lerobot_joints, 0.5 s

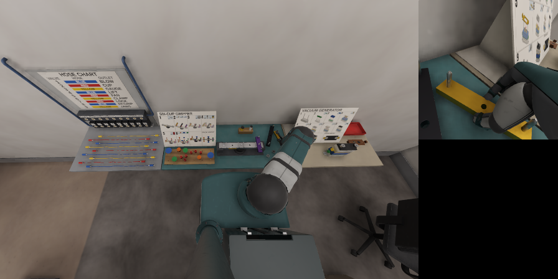R joints 43 98 59 -20 35, 555 -422 6, 37 13 -92, 33 -94 0, 13, tips 15 27 124, 15 66 125, 7 44 68. Torso joints 964. Head 0 62. Camera 4 173 1037, 47 0 -88, 0 -100 0
{"j1.pos": 43.3, "j2.pos": 98.2, "j3.pos": 58.6, "j4.pos": -19.8, "j5.pos": 35.4, "grip.pos": 14, "thumb_x.pos": 15.0, "thumb_y.pos": 26.9, "thumb_z.pos": 124.3, "index_x.pos": 14.9, "index_y.pos": 66.3, "index_z.pos": 125.2, "middle_x.pos": 6.7, "middle_y.pos": 44.1, "middle_z.pos": 68.5, "t1.pos": 964.5, "pan.pos": 0.0, "tilt.pos": 62.0}

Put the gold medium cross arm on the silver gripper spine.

{"j1.pos": 42.5, "j2.pos": 86.0, "j3.pos": 74.4, "j4.pos": -23.4, "j5.pos": 35.6, "grip.pos": 0, "thumb_x.pos": 16.3, "thumb_y.pos": 43.7, "thumb_z.pos": 120.1, "index_x.pos": 17.4, "index_y.pos": 49.7, "index_z.pos": 120.3, "middle_x.pos": 6.8, "middle_y.pos": 44.1, "middle_z.pos": 64.1, "t1.pos": 964.5, "pan.pos": 0.0, "tilt.pos": 62.0}
